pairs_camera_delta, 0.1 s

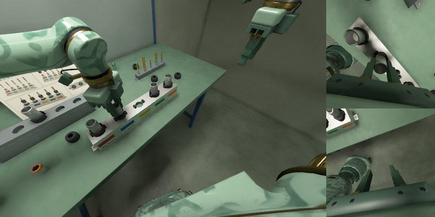R 267 -162 347, 0 63 78, 77 -50 40, 49. L -164 3 385, 1 63 78, 16 -77 62, 31. Base. Camera 420, 0 -63 -78

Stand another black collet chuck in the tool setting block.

R: position x=+0 y=+0 z=+0 | L: position x=+0 y=+5 z=+6 grip=-10 | base forward=+0 left=+0 turn_left=+0.0
